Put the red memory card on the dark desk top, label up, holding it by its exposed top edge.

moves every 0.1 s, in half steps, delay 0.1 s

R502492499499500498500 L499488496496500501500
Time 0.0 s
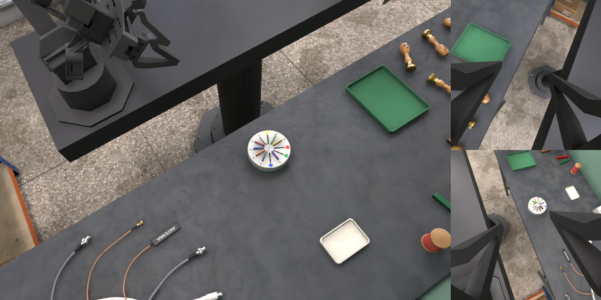C562 R468616358565576506538475411066 L571643420460579453432509573066

R506490498499500496500
R520490498502500491500
R547490496506502484500
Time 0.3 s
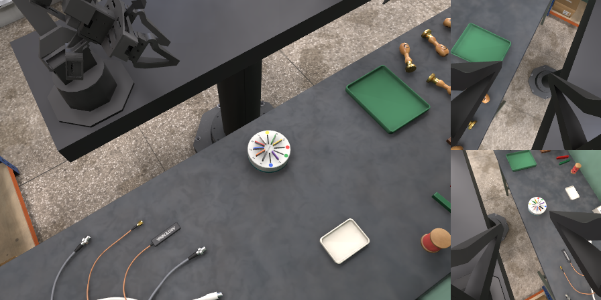C562 R468616358565575507537475411066 L571643420460579453432509573066

R580490497508504472500
R609494495514508464500
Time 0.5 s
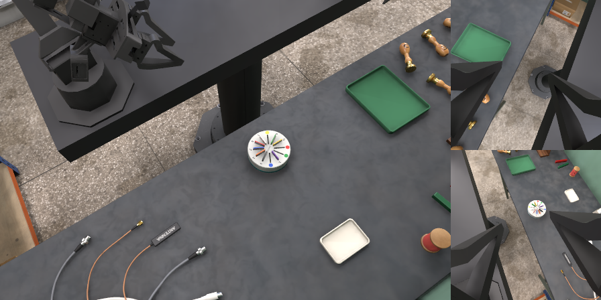C562 R473615357569572508535475410066 L571643420460579453432509573066

R633502490519514459500
R645516482526526461500
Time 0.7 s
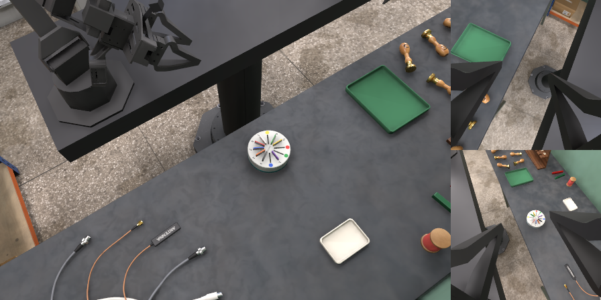C562 R483615357577563509531476408066 L571643420460579453432509573066

R647536475530538466500
R638564467532550474500
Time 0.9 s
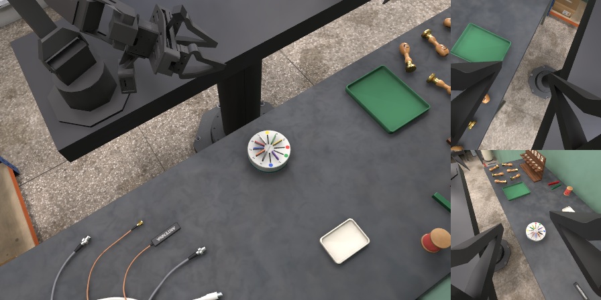C562 R495618355583555507520480404066 L571643420460579453432509573066

R618598463531560486500
R589630461530568504500
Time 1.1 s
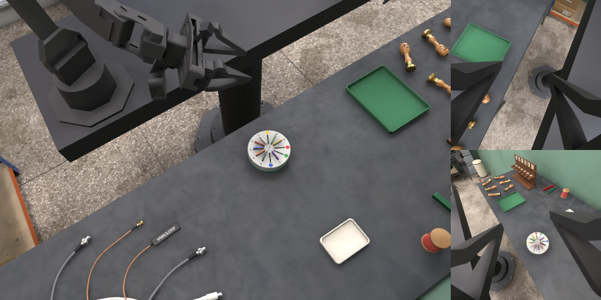C562 R505624352587550499506488401066 L571643420460579453432509573066

R556656464527570519500
R524668474522568531500
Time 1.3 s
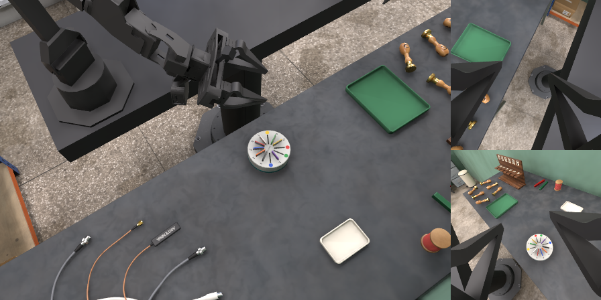C562 R511636349583553487487496401066 L571643420460579453432509573066

R494666485515560537500
R474646495510550539500
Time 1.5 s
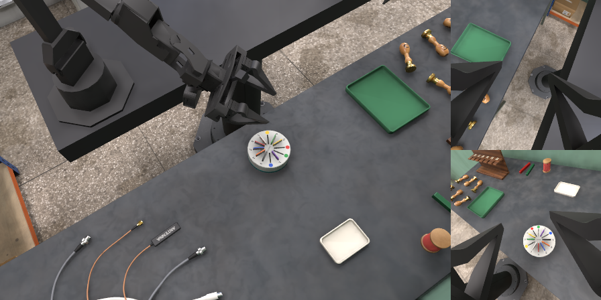C562 R512650348574563476470499405066 L571643420460579453432509573066

R465618502505538536500
R468586505502528529500
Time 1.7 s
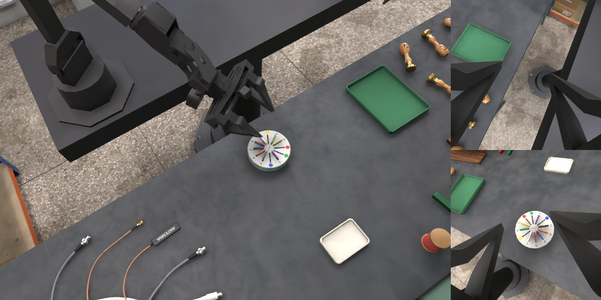C562 R509661347564570468460496409066 L571643420460579453432509573066

R478550504
R490520503502510508500
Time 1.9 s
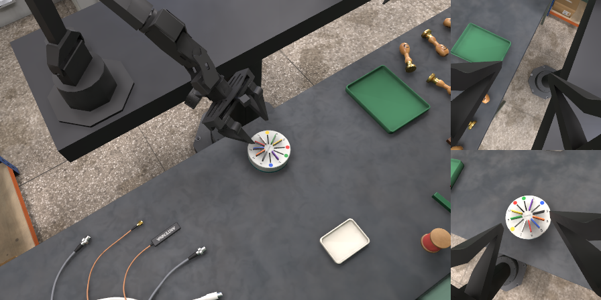C562 R507667348557574465454494412066 L571643420460579453432509573066

R496504499
R500498500
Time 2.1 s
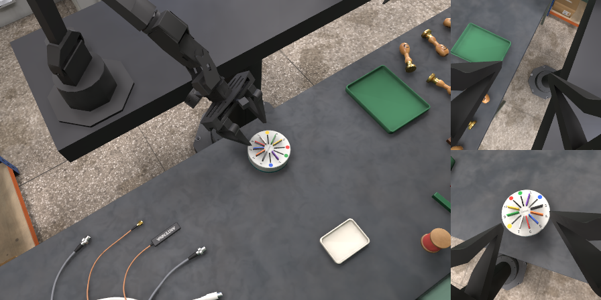C562 R506668348555576465453494412066 L571643420460579453432509573066

R502494499499500498460
R504496499499500498460
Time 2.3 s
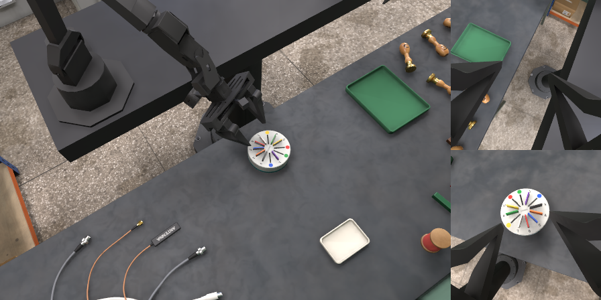C562 R506668348555576465453494412054 L571643420460579453432509573066

R505502496499498498460
R503510497501500498484
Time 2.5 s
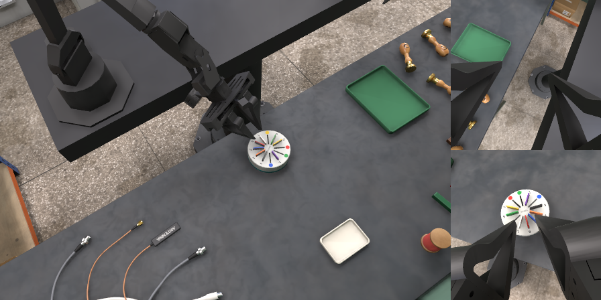C562 R506668348555576465453494412016 L571643420460579453432509573066

R505520494502500499500
R503524495
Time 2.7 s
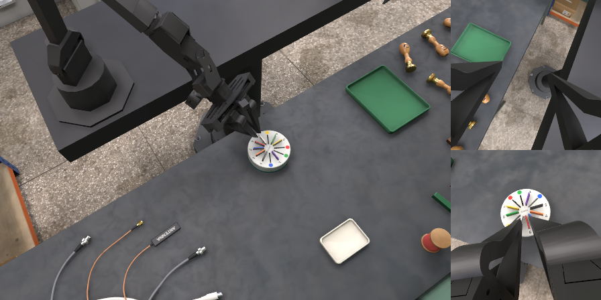C562 R506670348555576465452495412011 L571643420460579453432509573066

R501526498501498502500
R501520498
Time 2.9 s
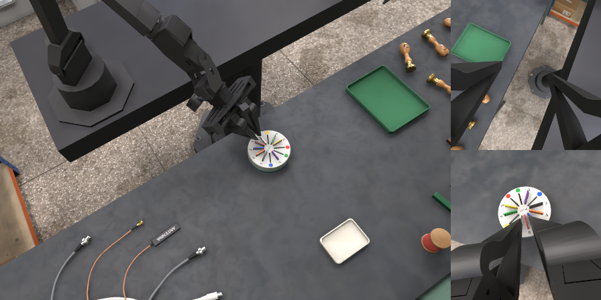C562 R506672348555576466452496413011 L571643420460579453432509573066

R499514498
R497510497
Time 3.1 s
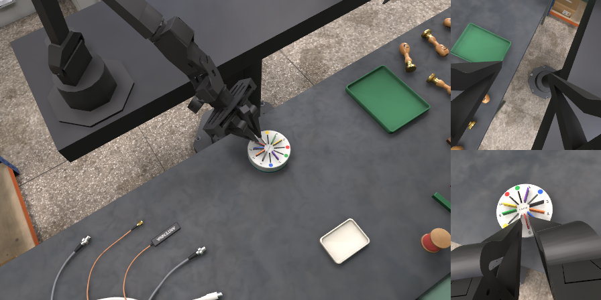C562 R506674348555576466452496412011 L571643420460579453432509573066

R496508495498500501500
R496510495
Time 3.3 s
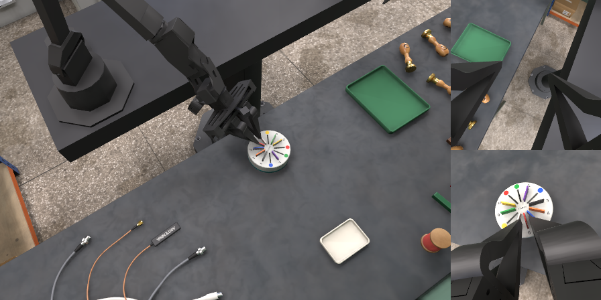C562 R506675348555577466452496412011 L571643420460579453432509573066

R498512494
R498510494
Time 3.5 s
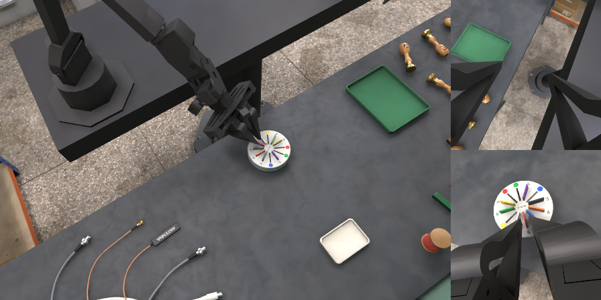C562 R506676348555577466452496413011 L571643420460579453432509573066

R498508494
hold
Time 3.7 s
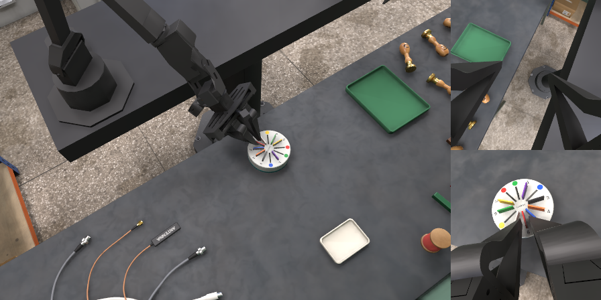C562 R506677347555577466452496412011 L571643420460579453432509573066

hold
R499498496
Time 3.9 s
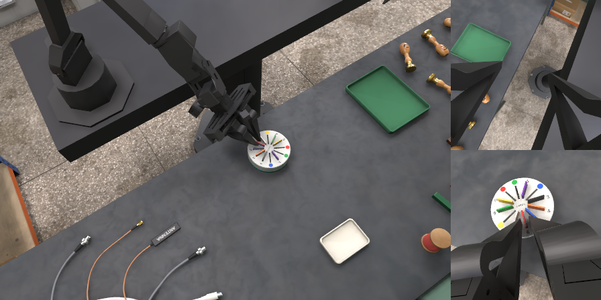C562 R506677347555577466452495412011 L571643420460579453432509573066

R499498496498500501489
hold
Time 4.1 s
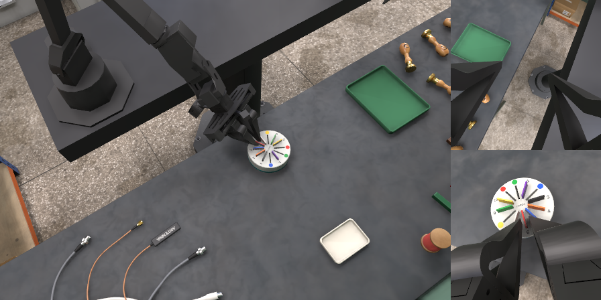C562 R506677347555577466452495412002 L571643420460579453432509573066

hold
hold
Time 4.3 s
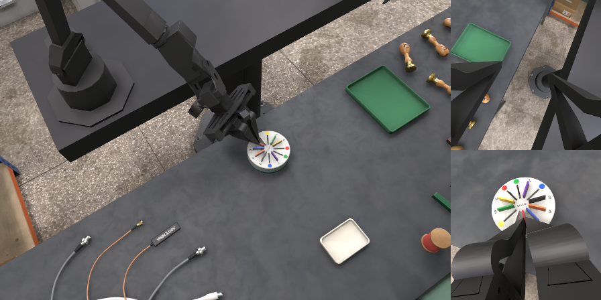C562 R506677347554577466453495412001 L571643420460579453432509573066

R510476497498502494500
R520454496499500490500
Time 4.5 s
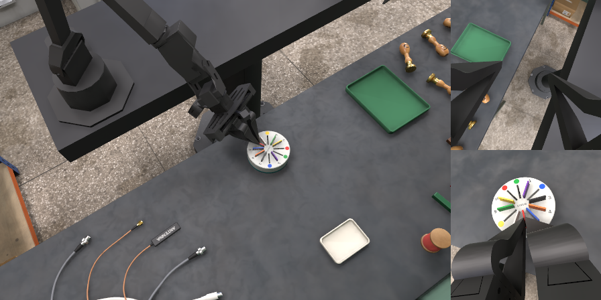C562 R506677347554577466453495412001 L571643420460579453432509573066

R522440496498500488500
R523426493
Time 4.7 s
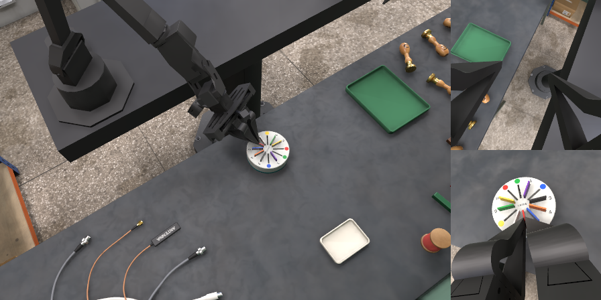C562 R506676348554577466453495412001 L571643420460579453432509573066

R519416488496502487500
R516414483495504489500
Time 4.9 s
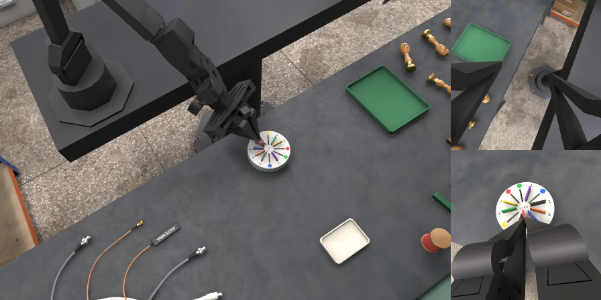C562 R507672347556576466454494411001 L571643420460579453432509573066

R508414471495508489500
R501424454494508493500
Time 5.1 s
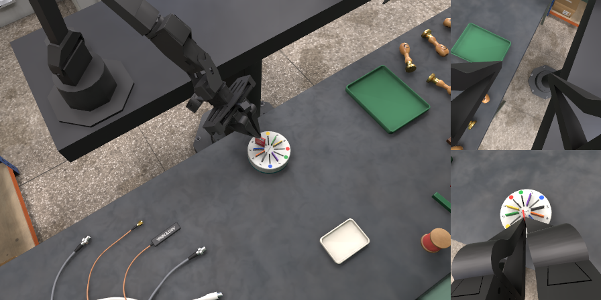C562 R507668346556575465455492411001 L571643420460579453432509573066

R487444429489510505500
R478464406482510516500
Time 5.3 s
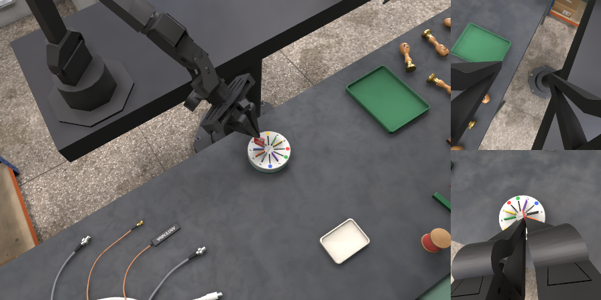C562 R506665342554575462454489412001 L571643420460579453432509573066

R472478393475510522500
R473490389472508525500
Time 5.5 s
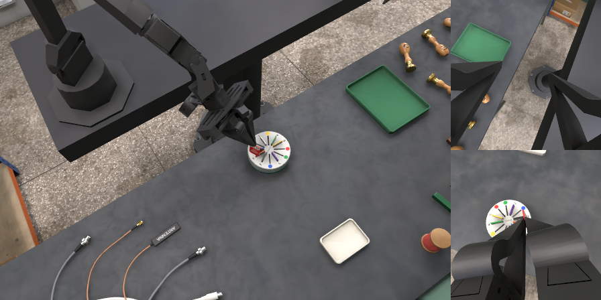C562 R503663334548576456453480414001 L571643420460579453432509573066

R473508389469506528500
R474522393469504528500
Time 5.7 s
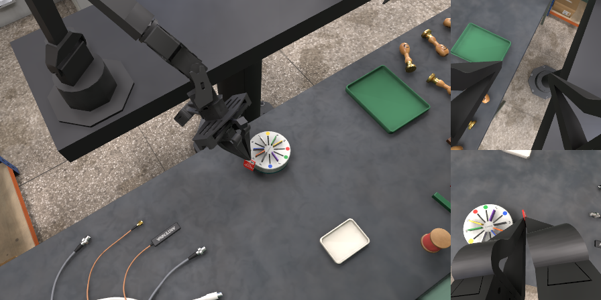C562 R500664326541576450454470416001 L571643420460579453432509573066

R479536408474504524500
R485546427479502519500
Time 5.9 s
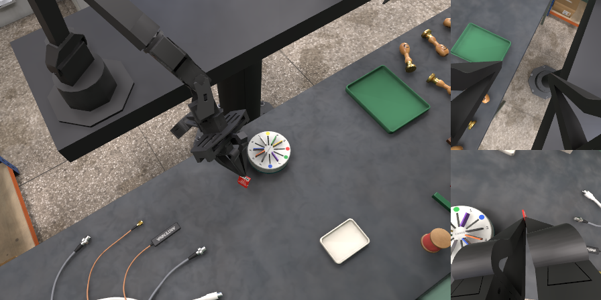C562 R498668319534575444456460420001 L571643420460579453432509573066

R489546455487500512500
R494542479493496506500
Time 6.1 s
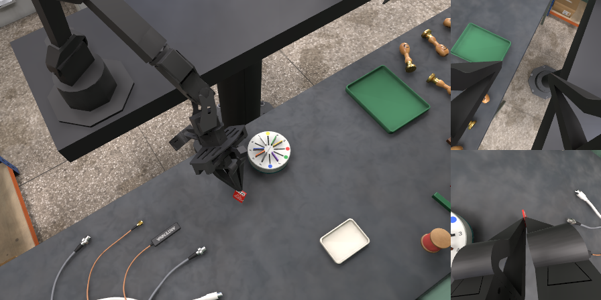C562 R496673314530575441457455422001 L571643420460579453432509573066

R498526492
R501516498
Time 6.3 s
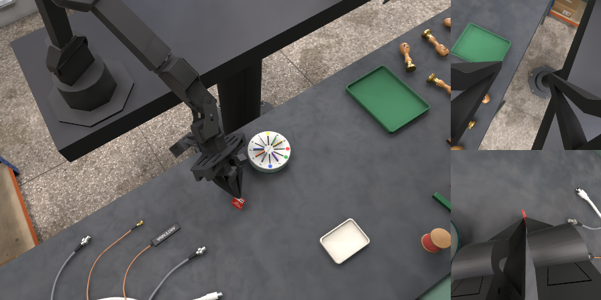C562 R496676314530575440458454422001 L571643420460579453432509573066

R499506498
hold
